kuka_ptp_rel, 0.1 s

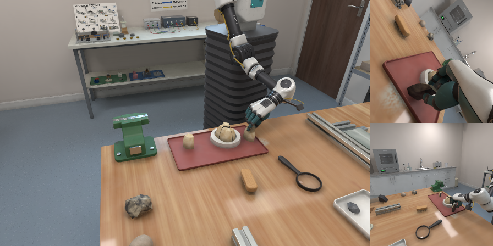R joints 24 -3 50 -61 -87 91, 462 -349 59, -20 -36 -91, 16 -93 33, 8, tips 15 30 125, 16 63 126, 6 44 74, -10 40 66, -22 39 59. Torso joints 430. Base. Camera 1084 -1055 660, -72 44 -54, 52 85 -2

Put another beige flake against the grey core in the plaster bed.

GRIP(0.0)
